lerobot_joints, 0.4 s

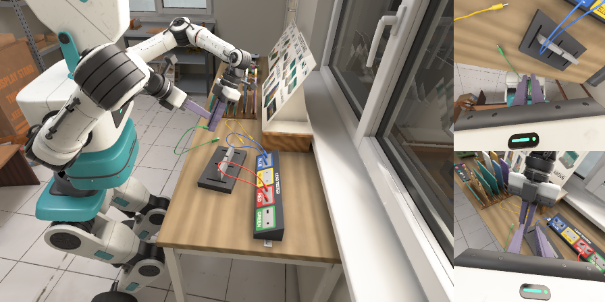R joints 135 23 -103 134 -106 59 90, 390 38 212, 62 39 -69, 55 -84 2, 28. L joints 114 22 -113 80 -40 89 66, 415 73 131, -41 -17 -90, 29 -96 5, 9. Torso joints 224. Base. Camera 417 -762 657, 5 79 -61, 100 -7 0
{"right_j1.pos": 135.0, "right_j2.pos": 22.8, "right_j3.pos": -103.1, "right_j4.pos": 134.2, "right_j5.pos": -105.9, "right_j6.pos": 58.6, "right_j7.pos": 90.2, "right_grip.pos": 22, "left_j1.pos": 114.0, "left_j2.pos": 22.0, "left_j3.pos": -113.3, "left_j4.pos": 80.4, "left_j5.pos": -40.4, "left_j6.pos": 88.5, "left_j7.pos": 65.7, "left_grip.pos": 7, "t1.pos": 224.3, "forward.pos": 0.0, "left.pos": 0.0, "turn_left.pos": 0.0}

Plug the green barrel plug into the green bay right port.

{"right_j1.pos": 130.5, "right_j2.pos": 17.2, "right_j3.pos": -106.7, "right_j4.pos": 135.5, "right_j5.pos": -116.3, "right_j6.pos": 61.8, "right_j7.pos": 102.5, "right_grip.pos": 22, "left_j1.pos": 113.9, "left_j2.pos": 21.6, "left_j3.pos": -114.8, "left_j4.pos": 80.0, "left_j5.pos": -37.9, "left_j6.pos": 85.2, "left_j7.pos": 76.8, "left_grip.pos": 0, "t1.pos": 224.1, "forward.pos": 0.1, "left.pos": -0.1, "turn_left.pos": 0.0}
